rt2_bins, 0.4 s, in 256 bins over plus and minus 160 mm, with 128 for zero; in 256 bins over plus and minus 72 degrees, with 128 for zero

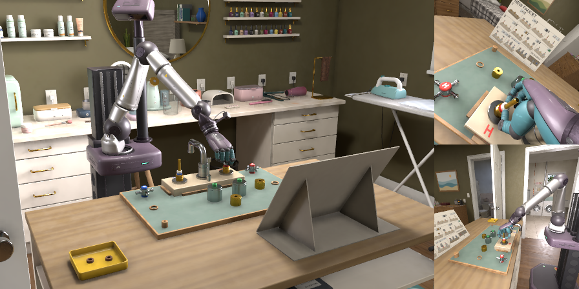R 491 305 82, 1 12 -99, 99 13 3, 8, tips 17 29 106, 19 58 108, 7 45 64, -10 42 57, -22 41 52. Base. Camera 2002 -533 674, -85 45 -28, 47 89 1

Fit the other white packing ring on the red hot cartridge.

0 127 128 128 128 128 128 244 128 128 128 128 128 128 128 128 128 128 128 128 128 128 128 128 128 128
